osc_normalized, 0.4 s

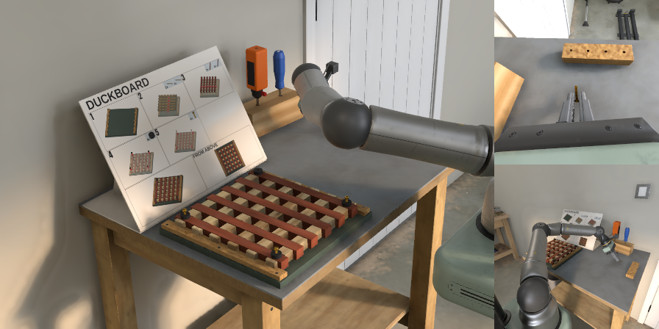R 589 -121 28, 10 -62 -78, -99 -15 0, 8. Base. Camera -463 1446 897, 58 -67 -46, -77 -64 -4

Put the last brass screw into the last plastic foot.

[-0.031, 0.519, 0.169, 0.560, 0.081, -0.012, 0.99, 0.000, 0.000, 0.000]
